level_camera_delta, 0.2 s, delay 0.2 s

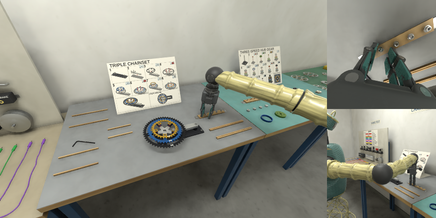R 250 510 655, 1 100 0, 91 -1 -42, 30. Base. Camera 1386, 0 59 81, 100 0 0

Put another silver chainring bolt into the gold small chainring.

R500500500500500500494
